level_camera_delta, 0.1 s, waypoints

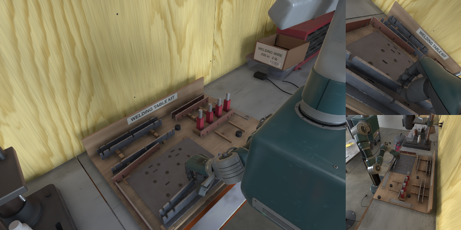R 34 672 467, -10 99 14, -68 -17 71, 0, tips 14 37 124, 23 51 126, 6 53 125, -10 43 56, -22 42 51. Base. Camera 749, -4 62 79, 100 6 0

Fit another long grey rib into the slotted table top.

R499506501499508497501t503517493i498490496m500495497r500499500l501499501 B499500500
